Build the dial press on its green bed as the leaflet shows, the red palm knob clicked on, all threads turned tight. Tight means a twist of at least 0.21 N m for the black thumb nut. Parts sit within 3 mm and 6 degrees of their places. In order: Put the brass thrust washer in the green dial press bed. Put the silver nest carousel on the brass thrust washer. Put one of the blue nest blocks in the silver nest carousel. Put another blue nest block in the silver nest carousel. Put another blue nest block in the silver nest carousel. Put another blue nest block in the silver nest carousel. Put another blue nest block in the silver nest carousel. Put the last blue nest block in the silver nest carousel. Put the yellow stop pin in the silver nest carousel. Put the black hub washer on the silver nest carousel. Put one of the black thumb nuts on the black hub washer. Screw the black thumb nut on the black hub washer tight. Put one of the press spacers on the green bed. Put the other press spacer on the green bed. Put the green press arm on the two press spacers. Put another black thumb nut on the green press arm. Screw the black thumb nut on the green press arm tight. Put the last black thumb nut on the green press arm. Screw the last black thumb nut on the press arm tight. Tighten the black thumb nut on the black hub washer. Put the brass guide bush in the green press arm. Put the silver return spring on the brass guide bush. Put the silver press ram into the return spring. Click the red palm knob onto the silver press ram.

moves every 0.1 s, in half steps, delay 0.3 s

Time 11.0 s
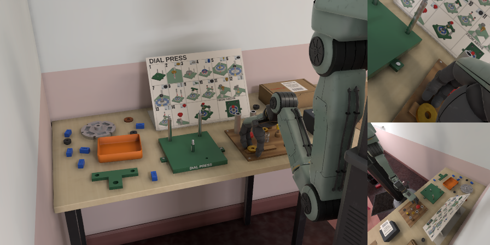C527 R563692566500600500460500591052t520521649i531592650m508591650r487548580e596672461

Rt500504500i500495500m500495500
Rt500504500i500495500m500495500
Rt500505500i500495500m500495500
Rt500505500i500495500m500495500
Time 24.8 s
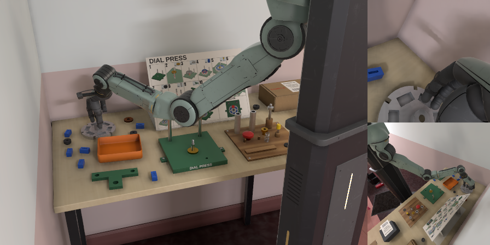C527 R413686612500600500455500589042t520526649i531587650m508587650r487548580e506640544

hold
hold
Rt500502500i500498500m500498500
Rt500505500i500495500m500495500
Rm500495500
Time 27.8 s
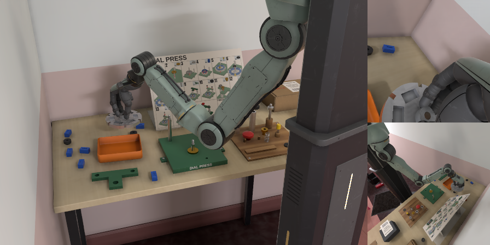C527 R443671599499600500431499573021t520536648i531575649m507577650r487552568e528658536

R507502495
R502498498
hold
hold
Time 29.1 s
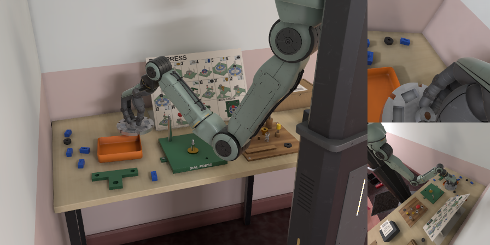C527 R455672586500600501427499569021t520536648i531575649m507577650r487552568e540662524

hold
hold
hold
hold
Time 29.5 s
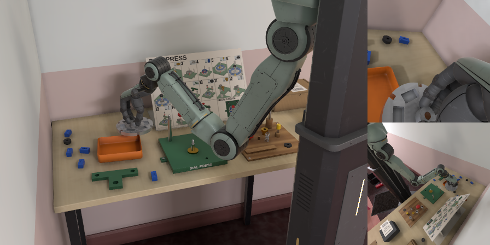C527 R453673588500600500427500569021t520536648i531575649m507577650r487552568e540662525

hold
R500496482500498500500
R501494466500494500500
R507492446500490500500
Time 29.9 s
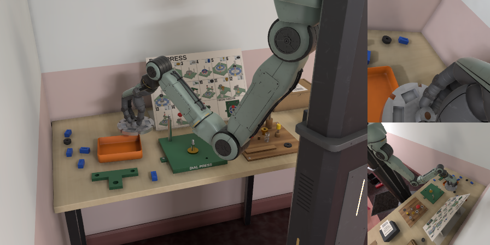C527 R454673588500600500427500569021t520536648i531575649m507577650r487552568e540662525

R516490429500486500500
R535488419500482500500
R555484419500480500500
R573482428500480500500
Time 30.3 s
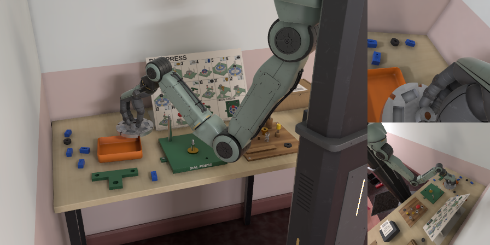C527 R455672582500600500424500566021t520536648i531575649m507577650r487552568e541663522

R584484437498480500500t501534487
R591486450498480498500
R596486464500478498500
R600488479498478498500
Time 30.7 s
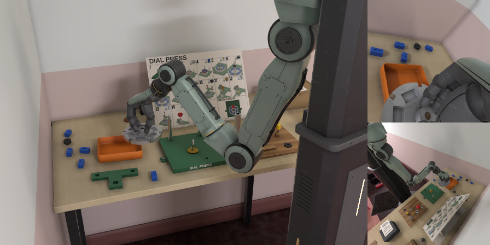C527 R465669565499600501416499554021t520536648i531575649m507577650r487552568e551668514

R601492493498480498500
R594496508498482498500
R583500519498484498500
R562504528500486498500
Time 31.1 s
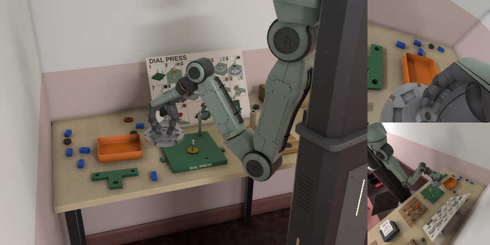C527 R486666556499600500408499540021t518536648i531574649m507577650r487552568e564671508

R545508532500490498500
R530508527500492498500
R516506520
R507502509500498498500t504534487m500480491
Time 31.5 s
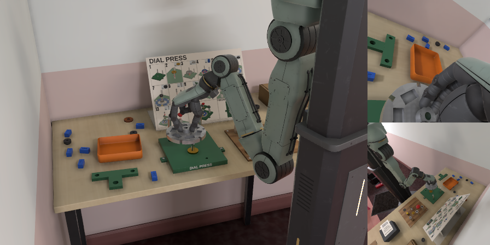C527 R504665560499600500404499528021t518536648i531574649m507577650r487552568e571672506

hold
hold
hold
hold
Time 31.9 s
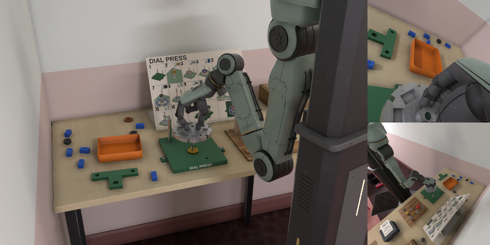C527 R508667565500600500403500524021t518536648i531574649m507577650r487552568e571671508

R503512494502502500500
R505526490504504502500
R505536490506504503500
R503536492
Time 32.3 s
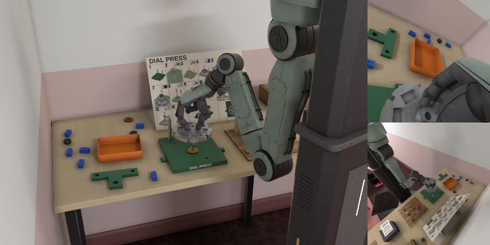C527 R508667565500600500403500524021t518535648i531574649m507577650r487552568e571671508

R503530494502502500500
R500520498
R500514498
R500508496
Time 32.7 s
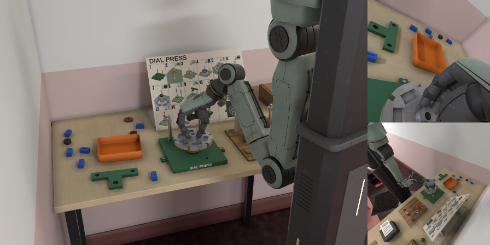C527 R509675564499600502403499526021t518535648i531574649m507577650r487552568e576672499

R502506496
R502504498
R500502498
hold
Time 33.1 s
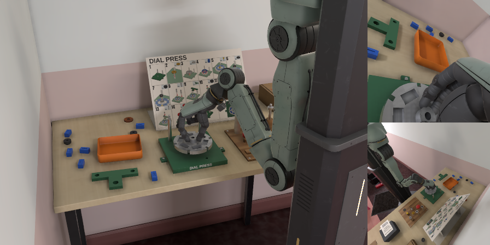C527 R509678564499600502404499527021t518535648i531574649m507577650r487552568e577672496

hold
Rt505534487
R502502496
R502512496
R500524498
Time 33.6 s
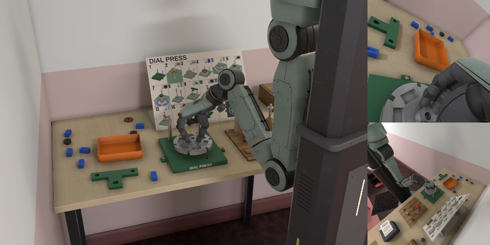C527 R509679564499600502404499527021t518535648i531574649m507577650r487552568e578672496

R500526498
R500520498
R502510496
hold
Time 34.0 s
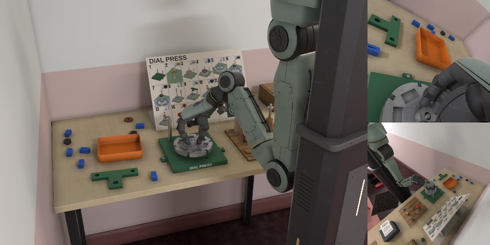C527 R509682564499600502404499527021t519535648i531574649m507577650r487552568e579672494

hold
hold
hold
hold
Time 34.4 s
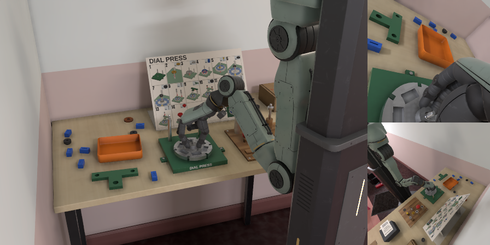C527 R509684564499600503404499527021t519535648i531574649m507577650r487552568e580672492

R500500496
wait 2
R500502496t502526491i498488496m500485493
Rt501509498i499496499m500495498
Rt500499500i500501500m500501500
hold
Ri500501500
R502504498t501500500m500501500
Rt500498500i500503500m500503500
Rt500496500i500504500m500504500
R500502498t500495500i500504500
Ri500501500m500501500
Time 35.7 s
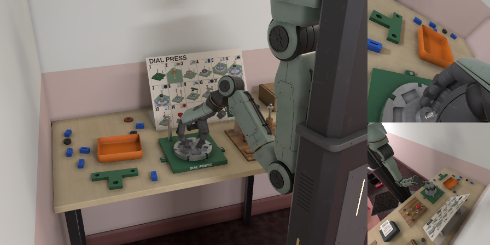C527 R509684564499600503404499527026t519533648i531577649m507580650r487552568e580672492

hold
R500492496m500499500
R502484496t500501500
R502484498i500501500r500498505
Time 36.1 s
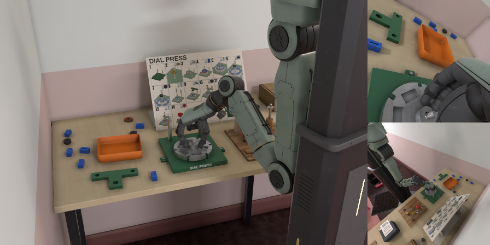C527 R509685564499600503404499527034t519529648i531581650m507583650r487552568e580672492

R500488498m501500499r500499506
R500494498i500502500r500499506
Rm501500500r500499506
Rr500498505
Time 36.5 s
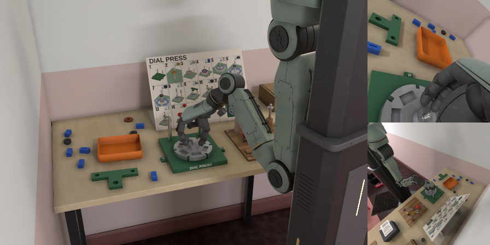C527 R509682564499600503404498527033t519529648i531580649m507582650r487552569e579672494

Rr500498504
Ri500501501
Rt500496501i499507502m500495497r500500501
Rt500483503i496520503m499480483r500500501
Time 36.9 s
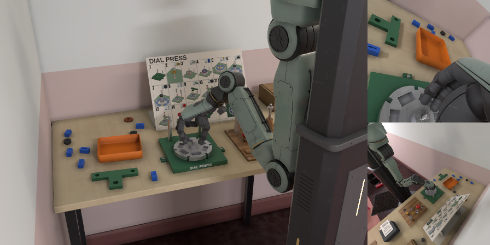C527 R509681564499600503404499527034t519529648i531582649m508582650r487549577e579672494

Rt500469502i494531501m499470461
Rt501466499i491533497m500479455
Rt501474496i493523495m501491460
Ri495511497m501498481
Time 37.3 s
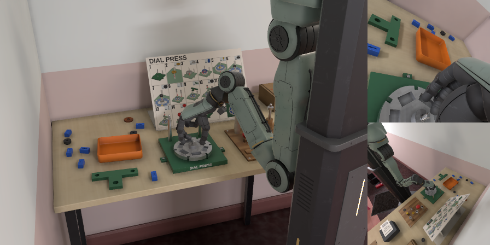C527 R509681564499600503404499527044t519519651i529596653m507568639r487548579e578672494

Rm501498492
Rm500500496
Rt500502501i500497501
R494496497500502500500t500509501i500491501
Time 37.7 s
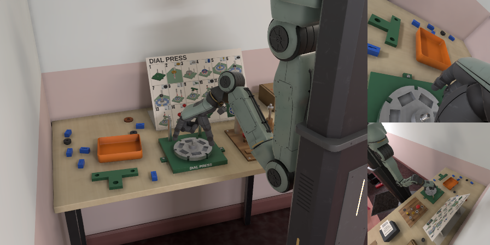C527 R509681564499600503404499527081t520488648i520625648m508552593r487548580e578672494

R484486499498506502500t500512501i500488501
R466482499496514502500t500513500i500488500
R444484501494520501500t499511500i499490500
R422486501492526503500t499511500i499490500
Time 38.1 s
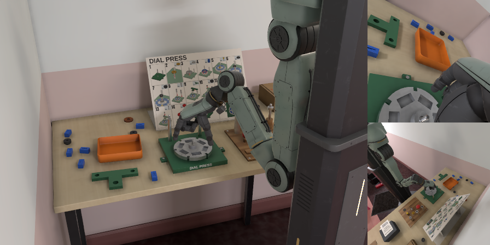C527 R508680564499600502404498528073t520493649i520618650m508552590r487548580e578672495

R405488502490530505500t500511500i500490500
R397490503492532505500t500511500i500489500
R395494503491534507500t500511500i500489500
R398496501491534507500t500510500i500489500
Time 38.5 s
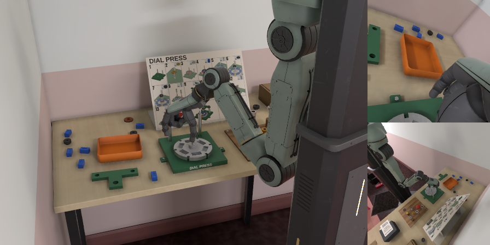C527 R494676564497600497410499544052t519507649i519604650m508552590r487548580e573672502

R400498501493532509500t500508500i500495500
R397500503493532509500t500502500i500496500
R397502503493534509500t500502500
R399502503493534509500t500503500i500495500
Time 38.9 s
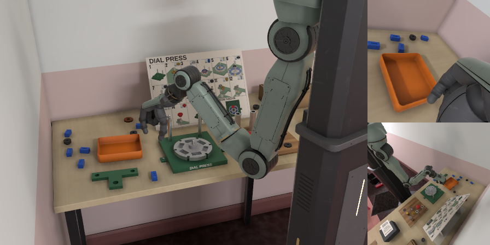C527 R470674566492599491425500566032t519520649i519591650m508552590r487548580e560670511

R400504501495534510500t501516497i502483497m500500497r500500497
R398504501495534512500t500501500i500499500m500501500r500500501
R400506501495534512500i499504501r500500501
R401508503497534512500
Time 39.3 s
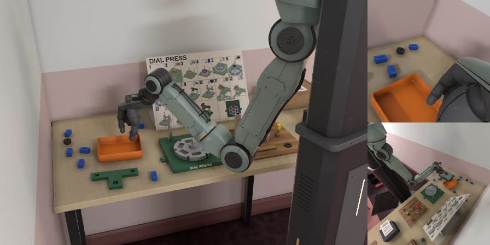C527 R446674567483598488444500583026t519524649i520587650m508552589r487548580e546666515

R401510501499532512500m500500501
R406510500499530510500
R416512501497528510500
R430514502499526510500
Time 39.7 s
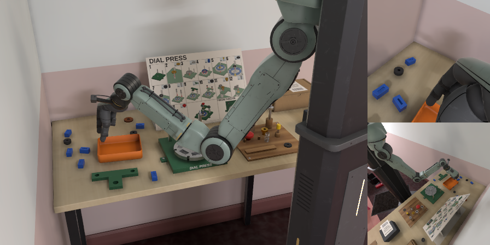C527 R426675568474596490465500593026t519525649i520587650m508553589r487548580e530659516

R446514501499520508500
R464512501499514506500
R480514500502510504500
R492512501
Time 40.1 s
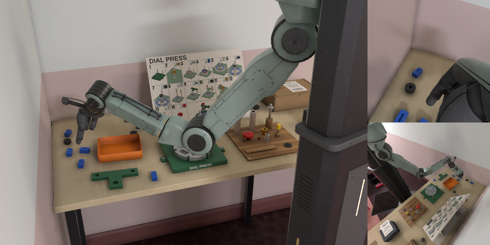C527 R404678569465593495487500599027t519525649i519588650m508553590r487548580e516650516

R498504500
hold
R502500498500500500500
hold
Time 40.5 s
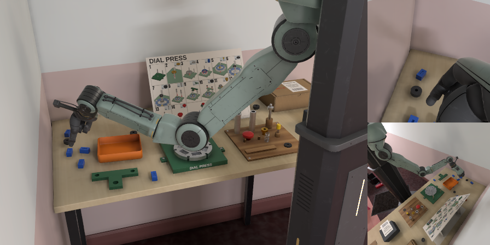C527 R400680569463593498493500600027t519525649i519588650m508553590r487548580e511647515

R498512498
R492528497
R488542497
R482550496
R484544497
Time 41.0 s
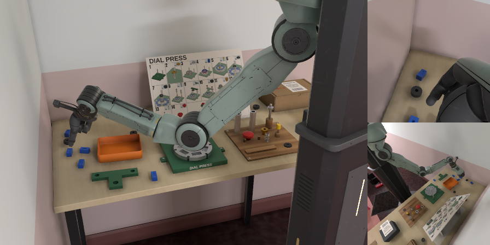C527 R399681569462593498493500600027t519525649i519588650m508553590r487548580e511647516

R490532497
R496518496
R500506496
hold
